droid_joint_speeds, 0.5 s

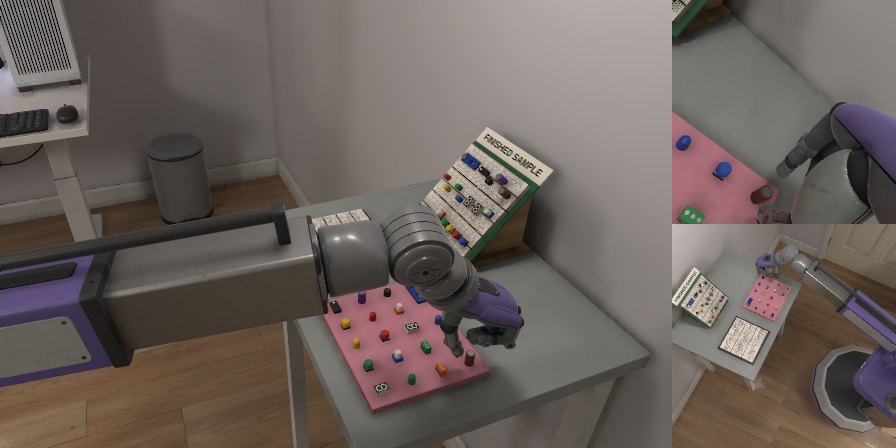R joints -4 96 180 9 -60 -15, 807 98 853, 0 0 -100, 96 29 0, 11, tips 15 26 122, 16 68 123, 6 37 87, -9 31 78, -19 32 71. Torso joints 480. Camera 597 -387 1379, 5 83 -56, 100 -7 -1

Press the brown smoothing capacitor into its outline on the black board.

[0.00, -0.02, -0.001, -0.01, 0.02, 0.02, 0.88, 0.000, 0.000, 0.000, 0.000, 0.000, 0.000, 0.000, 0.000, 0.000, 0.000, 0.000, 0.000, 0.000, 0.000, 0.000, 0.000]
